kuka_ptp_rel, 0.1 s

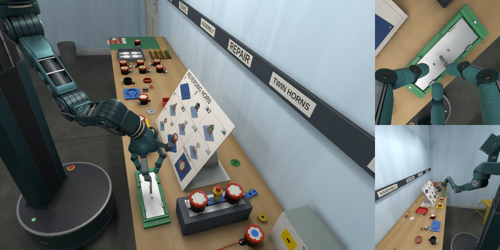R joints 35 51 68 37 -93 111, 611 -294 94, 16 -15 -97, -76 -65 -3, 29, tips 0 -23 152, 20 12 152, -19 11 152. Torso joints 594. Base. Camera 757 -787 685, -6 79 -60, 99 13 8

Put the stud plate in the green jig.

PTP_REL {A1 -0.80, A2 -3.82, A3 8.49, A4 0.31, A5 -0.86, A6 3.55}
GRIP(62.4)
SET_thumb({thumb_x 0.0, thumb_y -6.0, thumb_z 0.0})
SET_index({index_x 3.9, index_y 2.0, index_z 0.1})
SET_middle({middle_x -4.7, middle_y 2.9, middle_z 0.0})
